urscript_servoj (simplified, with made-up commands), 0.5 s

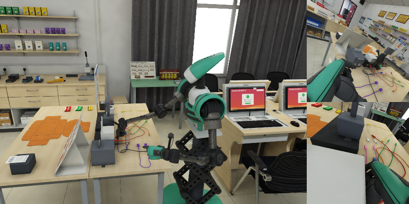R joints 52 -1 -34 46 -12 -97 134, 616 -183 24, 34 0 -94, -26 -96 -9, 0, tips 7 44 103, 18 61 109, 7 45 63, -10 43 55, -22 42 51. L joints 1 25 32 107 95 -90 13, 395 286 218, -14 -90 -41, -99 15 1, 72, tips 15 12 123, 15 -106 124, 6 -44 74, -10 -40 67, -21 -39 60. Torso joints 301. Base. Camera 605 1413 934, -16 -92 -35, -99 16 3
right: servoj([0.9011, -0.0161, -0.5880, 0.8022, -0.2088, -1.6879, 2.3466])
right: rq_move(255)
right: set_thumb([0.007, 0.044, 0.103])
right: set_index([0.018, 0.061, 0.109])
right: set_middle([0.007, 0.045, 0.063])
right: set_ring([-0.010, 0.043, 0.055])
right: set_little([-0.022, 0.042, 0.051])
left: servoj([0.0147, 0.4443, 0.5560, 1.8659, 1.6535, -1.5775, 0.2217])
left: rq_move(64)
left: set_thumb([0.015, 0.012, 0.123])
left: set_index([0.015, -0.106, 0.124])
left: set_middle([0.006, -0.044, 0.074])
left: set_ring([-0.010, -0.040, 0.067])
left: set_little([-0.021, -0.039, 0.060])
set_torso([0.301])
set_base([0.000, 0.000, 0.0000])

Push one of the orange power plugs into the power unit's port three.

right: servoj([0.8960, -0.0178, -0.5948, 0.8243, -0.2132, -1.6841, 2.3404])
right: rq_move(231)
right: set_thumb([0.017, 0.029, 0.107])
right: set_index([0.018, 0.063, 0.108])
right: set_middle([0.006, 0.043, 0.073])
right: set_ring([-0.010, 0.041, 0.063])
right: set_little([-0.021, 0.039, 0.058])
left: set_index([0.016, -0.106, 0.124])
left: set_ring([-0.010, -0.041, 0.067])
left: set_little([-0.021, -0.039, 0.059])
set_base([0.000, 0.000, 0.0015])
